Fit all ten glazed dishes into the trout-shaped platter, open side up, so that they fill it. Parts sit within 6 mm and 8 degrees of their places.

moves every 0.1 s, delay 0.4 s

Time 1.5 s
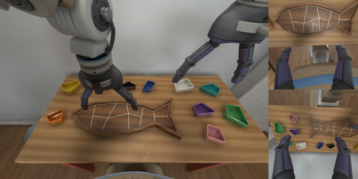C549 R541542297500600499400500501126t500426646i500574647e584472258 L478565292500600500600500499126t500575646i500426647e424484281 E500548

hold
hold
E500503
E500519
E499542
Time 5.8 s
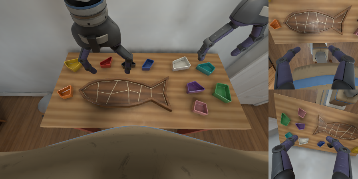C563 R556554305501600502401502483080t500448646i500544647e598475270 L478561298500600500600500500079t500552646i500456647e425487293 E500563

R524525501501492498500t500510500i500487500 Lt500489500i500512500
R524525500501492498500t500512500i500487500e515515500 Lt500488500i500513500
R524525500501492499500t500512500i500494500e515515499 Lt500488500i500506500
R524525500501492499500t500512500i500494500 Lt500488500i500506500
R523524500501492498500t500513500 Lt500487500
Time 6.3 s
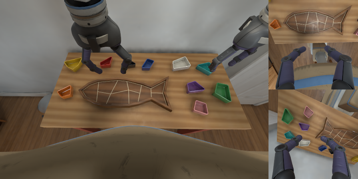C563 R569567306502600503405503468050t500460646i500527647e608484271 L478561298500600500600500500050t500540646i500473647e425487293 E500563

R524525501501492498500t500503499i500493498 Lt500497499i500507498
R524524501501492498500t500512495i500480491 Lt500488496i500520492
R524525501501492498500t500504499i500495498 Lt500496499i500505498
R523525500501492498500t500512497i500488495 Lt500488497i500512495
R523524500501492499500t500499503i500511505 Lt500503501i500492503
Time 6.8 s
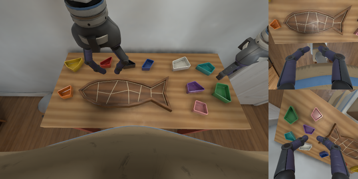C563 R583583306504600504412505453019t500480646i500516647e618495271 L478561298500600500600500500019t500520646i500484647e425487293 E500563

R524524501501492499500i500510504e515526494 Lt500503502i500490504
R524525501501492498500e514528494
R523525500501492498500e511525494
R524525500501491498500t500499500e511524492
R524524501501492498500e510523492
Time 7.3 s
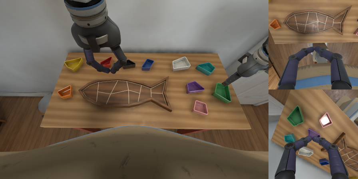C563 R594595307504600506419507442004t500487645i500508644e624503269 L478561298500600500600500500004t500514644i500493643e424487293 E500563

R524524501501492498500e508524493 L499499498
R523525501501492498500e507523493
R520524500501493498500e505522495
R517525500501494499500e503520497
R511524500501496499500e502517499
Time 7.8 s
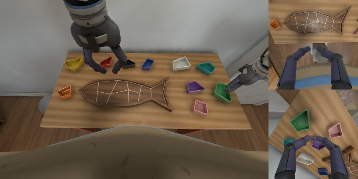C563 R608610308506600507429509430015t500484646i500515647e632519264 L478560298500600500600500500016t500517646i500484647e424487293 E500563

R506522499501497499500
R502517499
R500512499
R499507499
Re500506500 Le501500500
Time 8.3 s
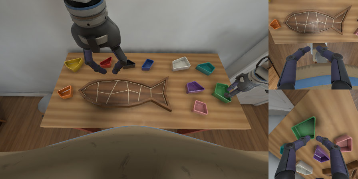C563 R616622309507599508436511424015t500484646i500515647e633527262 L478561298500600500600500500016t500517646i500484647e424487293 E500563

hold
R499499499
hold
hold
hold
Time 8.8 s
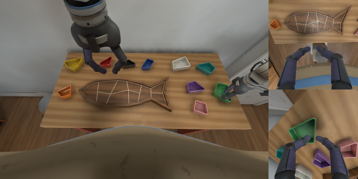C563 R617628309507599509437512423015t500484646i500516647e633530262 L478561298500600500600500500016t500517646i500484647e424487293 E500563

hold
hold
R498496498 L498498498
L497498497
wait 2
L499499499
hold
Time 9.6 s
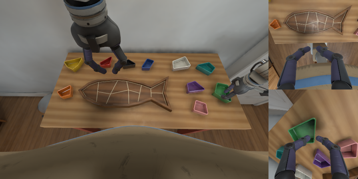C563 R616627309507599509437512423015t500484646i500516647e633530262 L477560297500600500600500500016t500517646i500484647e424486293 E500563

R499502499500501500500
R499508499
R499513499500501500500
R499516499500501500500t500504500i500496500
R499514499t500505500i500495500
R500509498t500505500i500495500
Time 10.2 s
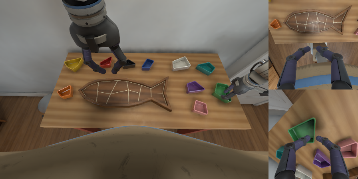C563 R616628309507599509436511424015t500484646i500516647e633530262 L477560297500600500600500500016t500517646i500484647e424486293 E500563

R499504498t500505500i500495500
Rt500505500i500495500
Rt500505500i500495500
Rt500503498i500496498
Rt500515492i500479488
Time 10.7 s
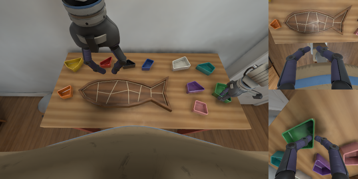C563 R617635309507599508435511425006t500489646i500511647e632533264 L477560297500600500600500500016t500517646i500484647e424486293 E500563

R499499499t500525485i500465476
Rt500529481i500459469
Ri500460470
Rt500528481
R499497499
R499490499
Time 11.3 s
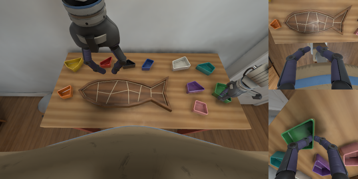C563 R616636309507599509435511425000t500493645i500507646e632534265 L477560297500600500600500500016t500517646i500484647e424486293 E500563

R499481499
R499468499
R499457499
R499461499
R499474499
R499489499
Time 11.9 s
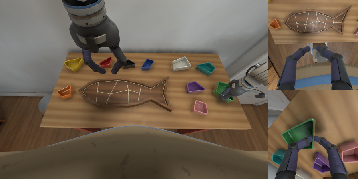C563 R616631309507599509435511424000t500493645i500507646e632532263 L477560297500600500600500500016t500517646i500484647e424486293 E500563

R499495500
hold
hold
hold
B497504507
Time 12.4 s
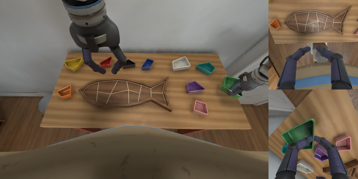C563 R616619309507599509435511425000t500493645i500507646e634528260 L477560297500600500600500500016t500517646i500484647e424487293 E500563

B490512521
B480521539
B472529554
B465535565
B462539571
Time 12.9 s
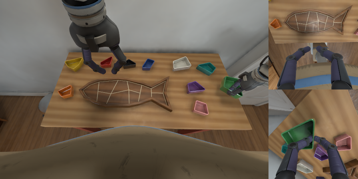C563 R616619309507599508435511425000t500493645i500507646e634528259 L477560297500600500600500500016t500517646i500484647e424486294 E500563

B463537569
B467534564
B473528552
B480522539
B490512520
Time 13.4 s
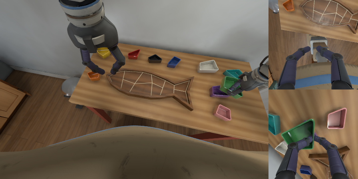C563 R617618309507599509435511425000t500493645i500507646e635528260 L477560297500600500600500500016t500517646i500484647e424486293 E500563

hold
hold
hold
hold
hold
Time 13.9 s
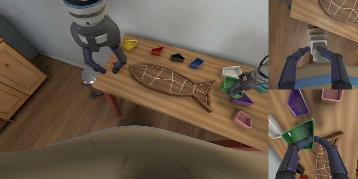C563 R617618310508599508435511425000t500493645i500507646e635528261 L478560298500600500600500500016t500517646i500484647e425487294 E500563

hold
hold
hold
hold
hold
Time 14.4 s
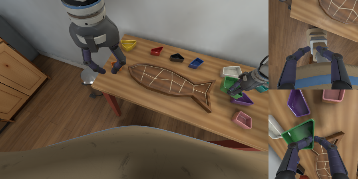C563 R616618309507599509435511425000t500493645i500507646e634528260 L477560297500600500600500500016t500517646i500484647e424486293 E500563

R494497500500498500500
R488497504500494500500
R472498511500486500500
R457498518501478500500
R445498524501471500500
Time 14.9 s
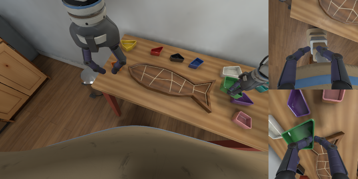C563 R616619309507599508435511424000t500493645i500507646e634528260 L477560297500600500600500500016t500517646i500484647e424486293 E500563

R439498526501468500500
R436498527500466500500e463495548
R435497527500466500500
R436497528501466500500
R437498527501466500500
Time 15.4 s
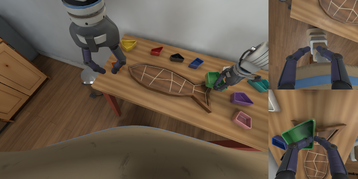C563 R598619318504599510465511407000t500493645i500507646e628527272 L477560297500600500600500500016t500517646i500484647e424487293 E500563

R436497528501466501500
R438498526501467501500
R439498526501468500500
R445498523501471500500
R453497520501475500500
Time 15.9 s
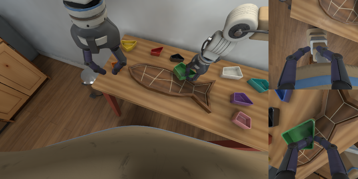C563 R565619332498599511525511404000t500493645i500507646e607527294 L477561297500600500600500500016t500517646i500484647e424487293 E500563

R465497514501481501500
R480497508501489501500
R490498503501495500500
R498498500501498500500
R500498499
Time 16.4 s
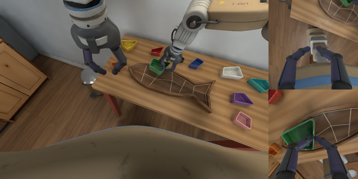C563 R536619345492599508571511430000t500493645i500507646e578527306 L478561297500600500600500500016t500517646i500484647e425487293 E500563

hold
hold
hold
hold
hold
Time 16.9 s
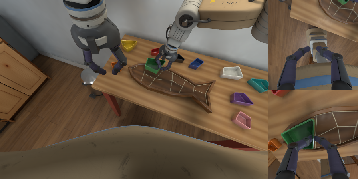C563 R534619347491599508574511434000t500493645i500507646e575527306 L478561297500600500600500500016t500517646i500484647e425487293 E500563

R501498498
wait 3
R499501499500501501500
R499505499
R500510499501501501500
R500514498501501501500
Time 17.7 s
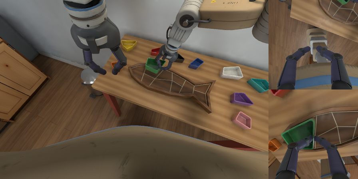C563 R534619346491599508574512434000t500493645i500507646e575527306 L478561297500600500600500500016t500517646i500484647e425487293 E500563

R500516498
R500516499
R500513498
R499510498
R500506499
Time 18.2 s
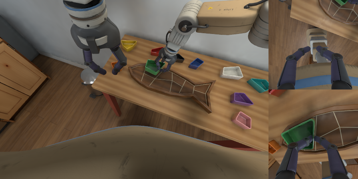C563 R534625347490599508573513433000t500493645i500507646e575531306 L478561297500600500600500500016t500517646i500484647e425487293 E500563

R500504499t500522487i500468479
Rt500508497i500488495
R499498498t500499500i500501500
R500498498t500497500i500503500
R500498499t500496499i500505500
